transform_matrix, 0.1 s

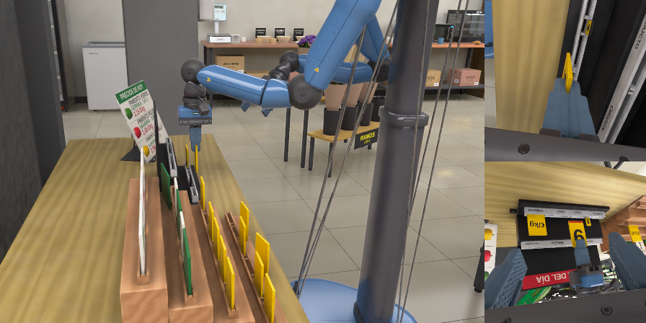R 345 -105 1058, 55 51 -66, -66 75 2, 94. L 528 89 984, -1 1 -100, 98 20 0, 3. Base. Camera 401 1322 1383, -1 -94 -34, -100 1 2
right matrix: -0.502 -0.663 0.555 0.345 -0.422 0.748 0.512 -0.105 -0.755 0.023 -0.656 1.058; gripper: 0.094
left matrix: -0.204 0.979 -0.005 0.528 0.979 0.204 0.006 0.089 0.007 -0.004 -1.000 0.984; gripper: 0.003
base: 0.000 0.000 0.000

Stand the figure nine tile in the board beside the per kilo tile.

left matrix: -0.204 0.979 -0.001 0.545 0.979 0.204 0.001 0.063 0.001 -0.001 -1.000 0.974; gripper: 0.000
